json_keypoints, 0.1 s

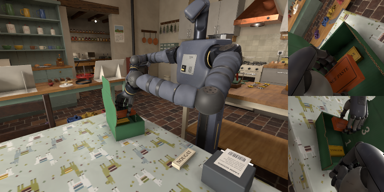R 401 -192 166, 0 0 -100, 54 84 0, 0, tips 21 44 80, 18 47 124, 6 43 75, -10 40 66, -22 39 60. L 523 20 114, 21 2 -98, -5 100 1, 53, tips 15 -14 124, 21 -82 125, 4 -81 126, -13 -81 122, -27 -77 109. Base. Camera 699 728 433, -35 -88 -30, -93 38 -1
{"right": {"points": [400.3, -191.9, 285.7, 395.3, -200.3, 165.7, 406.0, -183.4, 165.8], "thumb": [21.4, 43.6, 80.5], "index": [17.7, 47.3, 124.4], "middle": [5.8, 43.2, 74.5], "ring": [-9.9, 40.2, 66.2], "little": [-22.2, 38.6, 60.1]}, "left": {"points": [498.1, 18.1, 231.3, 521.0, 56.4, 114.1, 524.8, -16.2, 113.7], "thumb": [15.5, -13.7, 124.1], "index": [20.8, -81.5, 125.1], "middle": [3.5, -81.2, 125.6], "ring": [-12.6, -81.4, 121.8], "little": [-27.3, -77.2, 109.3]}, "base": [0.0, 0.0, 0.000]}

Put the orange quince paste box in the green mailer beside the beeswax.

{"right": {"points": [400.2, -192.2, 285.6, 395.2, -200.5, 165.6, 405.9, -183.6, 165.7], "thumb": [21.4, 43.7, 80.5], "index": [17.4, 47.7, 124.2], "middle": [6.7, 43.6, 74.7], "ring": [-9.9, 40.2, 66.3], "little": [-21.7, 38.5, 60.9]}, "left": {"points": [498.3, 19.2, 211.1, 521.7, 49.9, 93.9, 524.6, -7.9, 93.6], "thumb": [15.5, -25.4, 122.9], "index": [20.8, -76.7, 125.3], "middle": [3.7, -77.2, 125.0], "ring": [-12.5, -80.0, 121.7], "little": [-27.3, -77.1, 109.4]}}
